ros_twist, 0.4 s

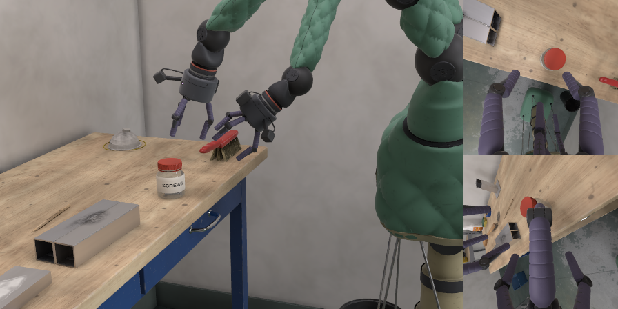R 552 165 138, 72 27 -64, 0 -92 -39, 102. L 617 243 185, 33 1 -94, 69 -69 24, 78. Camera -55 1645 580, 35 -89 -28, -93 -36 -2

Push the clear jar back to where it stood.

right_twist: {linear: {x: 0.127, y: 0.010, z: 0.009}, angular: {x: 0.46, y: 0.54, z: -0.01}}
right_gripper: {position: 0.102}
left_twist: {linear: {x: -0.036, y: 0.147, z: 0.050}, angular: {x: -0.01, y: -0.41, z: -0.02}}
left_gripper: {position: 0.078}
